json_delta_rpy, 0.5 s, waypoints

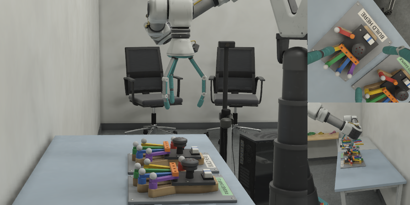R 487 -160 208, 0 0 -100, 47 88 0, 109, tips 0 -61 200, 53 30 200, -53 30 200. Base. Camera 1692 800 458, -74 -66 -16, -66 75 0

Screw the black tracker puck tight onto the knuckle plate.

{"done": true}
